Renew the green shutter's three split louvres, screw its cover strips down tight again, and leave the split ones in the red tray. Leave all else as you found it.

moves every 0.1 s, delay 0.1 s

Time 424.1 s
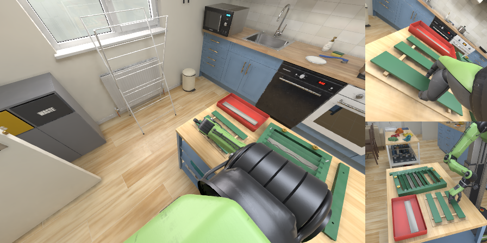C552 R549664356500600500580500560026t515519624i515575625m506543568r490540560e579614286 E465552

R500495500500500499500
R500491500501500499500m500500497r500501498
R499485500501500498500
R499478499502500498500
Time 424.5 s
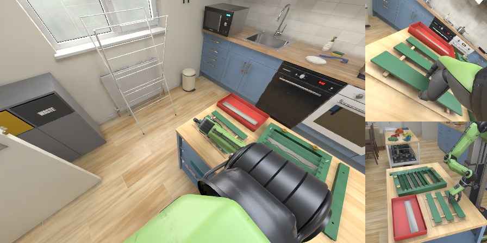C552 R549661356501600501580499560026t515519624i515575625m506543565r490541557e580613287 E465552

R499471499502500497500m500501499r500501499
R500475499502500497500
R500487500
hold
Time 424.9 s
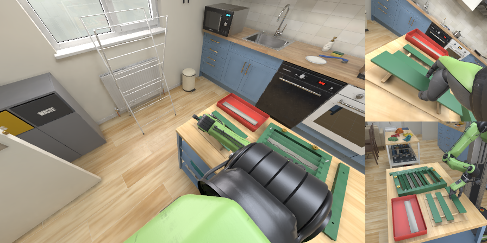C552 R549652356505600504580494560026t515519624i515575625m506544563r490542556e582611289 E465552

hold
R499497500500501500500
R499492500500501499500
R499488500500502499500
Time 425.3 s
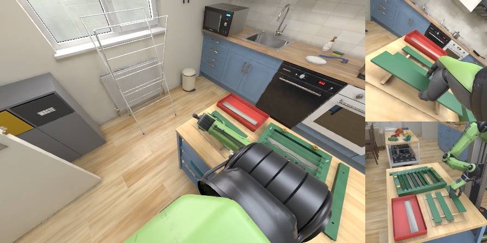C552 R549650356505600504581494559026t515519624i515575625m506544563r490542556e581611290 E465552

R500486500500502498500
R500490500
hold
hold
